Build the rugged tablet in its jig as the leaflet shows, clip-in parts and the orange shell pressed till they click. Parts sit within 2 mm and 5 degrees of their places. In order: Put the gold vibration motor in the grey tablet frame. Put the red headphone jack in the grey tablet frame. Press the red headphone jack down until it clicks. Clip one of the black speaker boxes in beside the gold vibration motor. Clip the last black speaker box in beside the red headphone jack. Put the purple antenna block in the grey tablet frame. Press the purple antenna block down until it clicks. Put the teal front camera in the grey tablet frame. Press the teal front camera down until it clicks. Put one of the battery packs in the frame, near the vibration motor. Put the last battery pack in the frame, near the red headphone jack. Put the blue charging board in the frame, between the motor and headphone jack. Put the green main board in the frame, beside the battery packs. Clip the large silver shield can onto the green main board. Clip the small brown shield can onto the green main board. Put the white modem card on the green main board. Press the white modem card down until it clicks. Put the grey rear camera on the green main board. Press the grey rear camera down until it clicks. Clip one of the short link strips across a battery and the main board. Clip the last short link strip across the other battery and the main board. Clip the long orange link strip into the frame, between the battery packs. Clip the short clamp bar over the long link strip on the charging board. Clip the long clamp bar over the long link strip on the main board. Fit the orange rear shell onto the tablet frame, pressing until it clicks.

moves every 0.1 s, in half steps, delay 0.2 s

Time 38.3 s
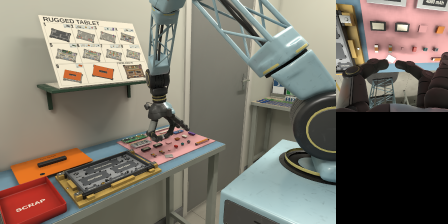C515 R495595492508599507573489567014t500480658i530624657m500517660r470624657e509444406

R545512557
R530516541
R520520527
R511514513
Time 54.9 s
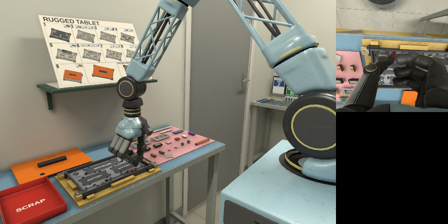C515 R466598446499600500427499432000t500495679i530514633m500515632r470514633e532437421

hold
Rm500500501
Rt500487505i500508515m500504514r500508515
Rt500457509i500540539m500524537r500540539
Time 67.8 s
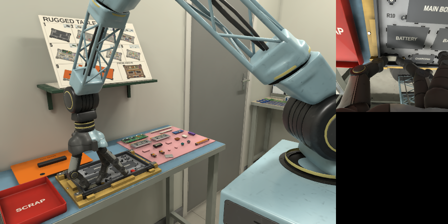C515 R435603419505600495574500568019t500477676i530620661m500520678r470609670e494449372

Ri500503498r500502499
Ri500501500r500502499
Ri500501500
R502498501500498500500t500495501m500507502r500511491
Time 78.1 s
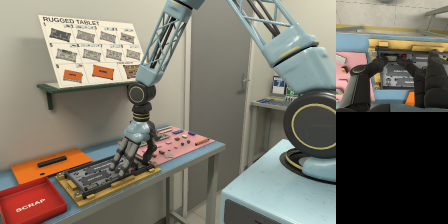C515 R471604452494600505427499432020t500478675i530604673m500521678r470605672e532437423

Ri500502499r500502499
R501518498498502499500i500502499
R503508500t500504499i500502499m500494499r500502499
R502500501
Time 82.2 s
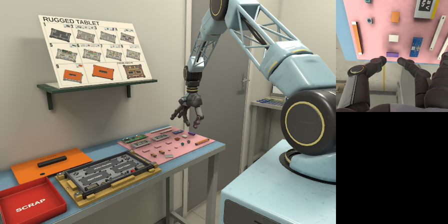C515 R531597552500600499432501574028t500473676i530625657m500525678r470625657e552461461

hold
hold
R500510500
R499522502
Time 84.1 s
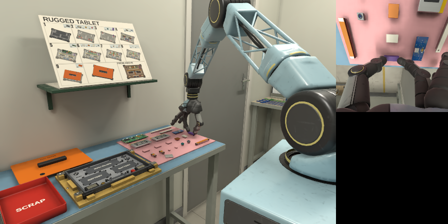C515 R531605553499600500433500574025t500475676i530625657m500524679r470625657e552466464

Rt500507498i500493506m500489496r500493506
Rt500508497m500487495
Ri500492506r500492506
Ri500492506r500492506
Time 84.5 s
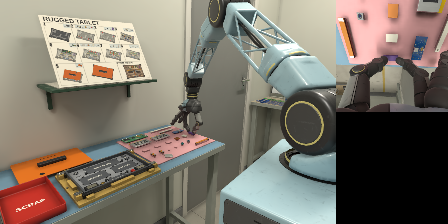C515 R531605553499600500433500574020t500478676i530621660m500521678r470621660e552466464

R501502498i500492506r500492506
Ri500492505r500492505
R500500500i500492505r500492505
R500496500i500492505r500492505
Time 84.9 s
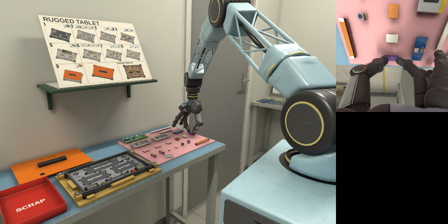C515 R531605553499600500433500574020t500478676i530612667m500521678r470612667e552466464

R498482499i500492505r500492505
R495466494i500492504r500492504
R479454481
R463456462i500496502r500496502
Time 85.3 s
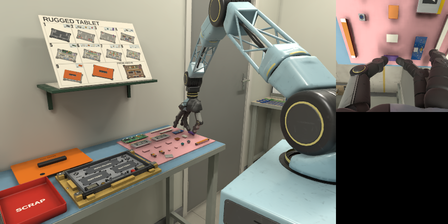C515 R531603553499600500433500574020t500478676i530602673m500521678r470602673e552465464

R445466443i500496501r500496502
R432476430
R425488422
R423496418
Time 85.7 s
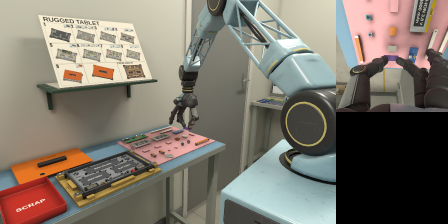C515 R520594542499600500433499574020t500478676i530594676m500521678r470596676e547455454

R426500418500498500500
R425498420
R426498418
R425500420
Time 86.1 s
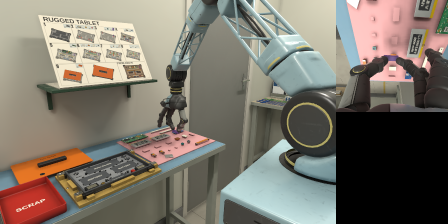C515 R506594527499600501432499574020t500478676i530594676m500521678r470595676e542451447

R424502421
R420500423
R417498427
R418500425
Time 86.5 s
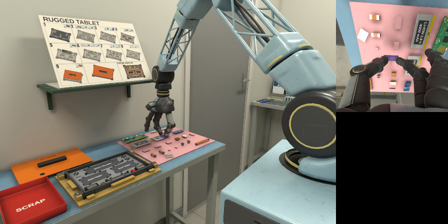C515 R490594510499600501432499574020t500478676i530594676m500521678r470595677e534447438

R418500425
R418500425
R420502426
R422506427
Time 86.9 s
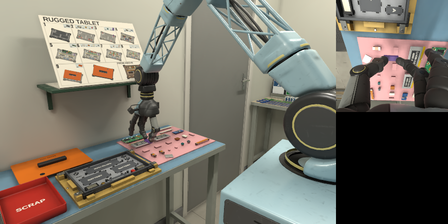C515 R473594495499600500432499574020t500478676i530594676m500521678r470595677e526445429

R429508435
R439512444
R456518462
R470520476
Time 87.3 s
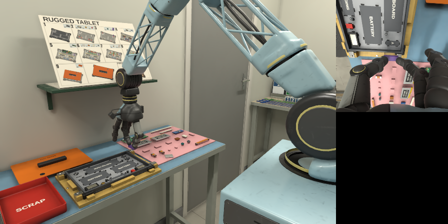C515 R456596479500600500432500574020t500478676i530594676m500521678r470595677e516446420

R485512490500500503500
hold
hold
hold
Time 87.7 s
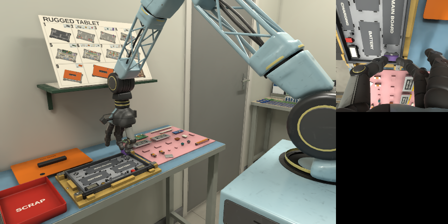C515 R451598475499600500432499574020t500478676i530594676m500521678r470595677e513448420

R500506503
R500512503
R499518502500500497500
R499520502
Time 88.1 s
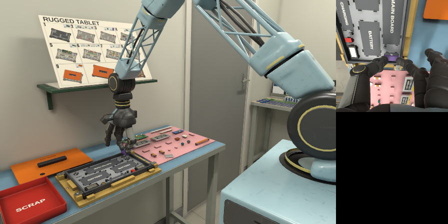C515 R452599476499600500432499574020t500478676i530594676m500521678r470595677e513448420

R499518502
R502512501
R501506498
hold
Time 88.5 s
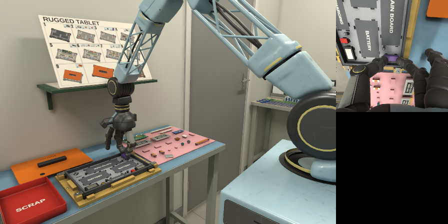C515 R451603476500600500432500574020t500478676i530594676m500521678r470595677e511451421

hold
Ri500501500m500487496
Rt500505498i500508497m500492497r500508496
Rt500498500i500519490m500500499r500517491
Rt500494500i500522487m500505500r500528482
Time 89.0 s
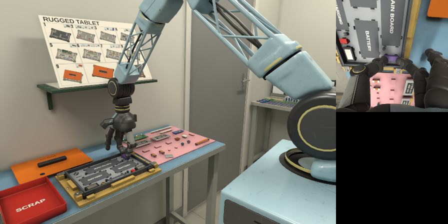C515 R451603476500600500432499574020t500477676i530595676m500521678r470595676e511451421

Rt500493500i500519487m500507500
Ri500514489m500508501r500511491
Rt500497500m500508501r500505495
Rt500499500
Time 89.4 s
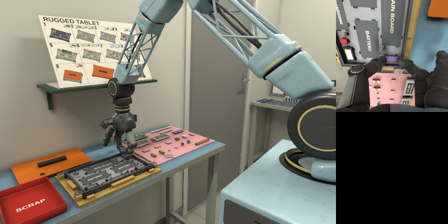C515 R452603476500600500432500574026t500472676i530618662m500522677r470621660e511451421

R499500502m500508502
R499492502m500508502
R498486503502502501500m500509502
R493488510505500506500
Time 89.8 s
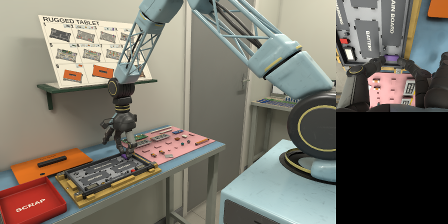C515 R452603476500600500432500574030t500471676i530624657m500525677r470624657e511451421

R487494515510500510500m500501500
R484498518512500511500m500496500
R484500516512498511500
R490512510509498509500m500496500
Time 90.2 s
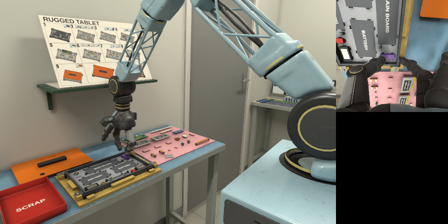C515 R450601478495600505433493574038t500471676i530624657m500532679r470624657e512449420

R498524503
R500530500
R499534502
R498534503t500498502
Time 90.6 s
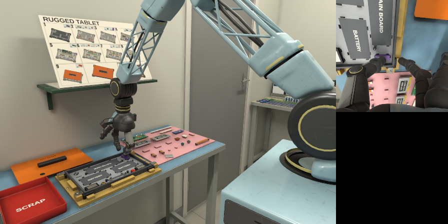C515 R448603480491599510432487573032t500472675i530624657m500527678r470625657e512449420

R498530503t500497503
R498520503
R498506503t500496504
R498492503t500495504
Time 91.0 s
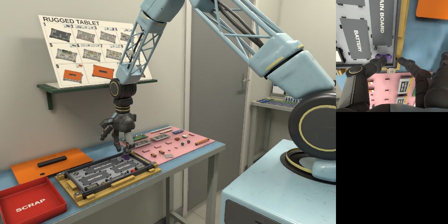C515 R448603480492599508432489573030t500474673i530624657m500527678r470625657e511450421

R499480502
R500468500t500497502
R501462498t500501499
R500476500
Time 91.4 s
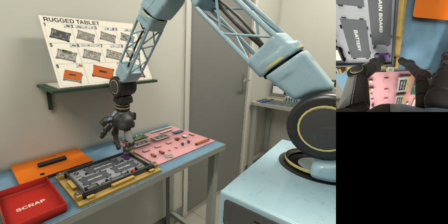C515 R448599480491599510433487573035t500469678i530624657m500527678r470625657e513448419

Rt500502498
R500500500
hold
hold
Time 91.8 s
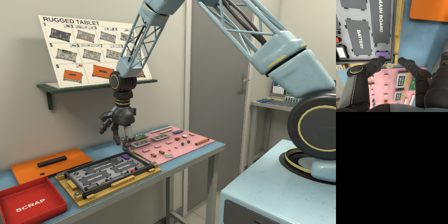C515 R448596480490599510433486573033t500470676i530624657m500527678r470625657e514446418

hold
Rt500497502m500503501
Rt500482506m500518504
Rt500459506m500541505
Rt500445500m500554500
Rt500455496m500546495
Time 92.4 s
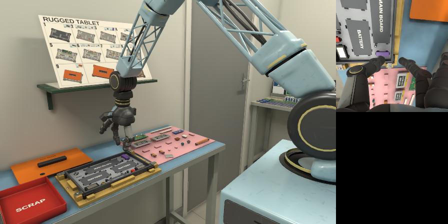C515 R448596480490599510433486573042t500467678i530624657m500532680r470625657e514446418

hold
Rt500484494
hold
Rt500495498
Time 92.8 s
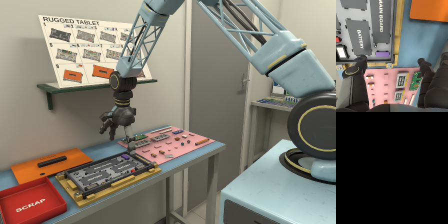C515 R448596480490599510433486573152t500413678i530624657m500589679r470625657e514446418

R507498505t500502500m500497500
R520494509t500507500m500493500
R537492517t500510500m500490500
R553494525t500510499m500490499
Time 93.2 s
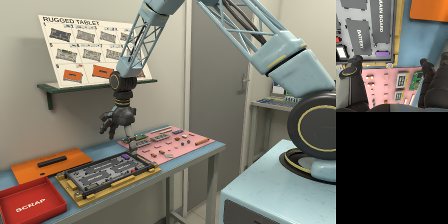C515 R449596481490599510433486573152t500409676i530624657m500588679r470625657e515445418

R569496534501500498500t500509499m500490499
R583496542503500500500t500508500m500490500
R592498543503500500500t500507500m500490500
R595498546503500500500t500507500m500489500
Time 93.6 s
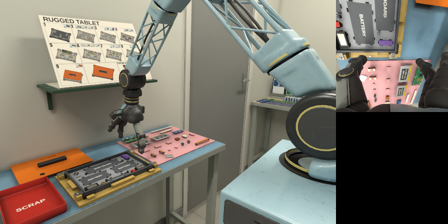C515 R458595486491599510432486572133t500420676i530624657m500576678r470625657e520443420

R595500546t500507500m500489500
R595500546503500500500t500507500m500489500
R595500546t500507499m500489500
R595500543504500498500t500508500m500488500
